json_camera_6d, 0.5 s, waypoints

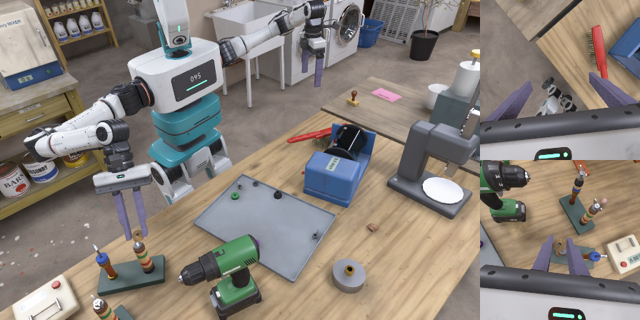R -261 184 812, 18 97 13, -97 20 -12, 28. L 290 -342 1316, 9 77 64, 20 61 -76, 128. Base. Camera 832, -9 -77 -64
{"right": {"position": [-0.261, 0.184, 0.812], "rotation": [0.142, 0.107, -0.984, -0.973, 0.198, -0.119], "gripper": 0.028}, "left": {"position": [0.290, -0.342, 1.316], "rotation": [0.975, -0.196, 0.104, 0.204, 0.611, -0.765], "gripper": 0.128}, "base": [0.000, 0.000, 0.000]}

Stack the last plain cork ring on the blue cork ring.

{"right": {"position": [-0.376, 0.209, 0.783], "rotation": [-0.024, 0.080, -0.996, -0.996, 0.086, 0.031], "gripper": 0.024}, "left": {"position": [0.291, -0.342, 1.316], "rotation": [0.975, -0.197, 0.103, 0.204, 0.611, -0.765], "gripper": 0.128}, "base": [0.000, 0.000, 0.000]}
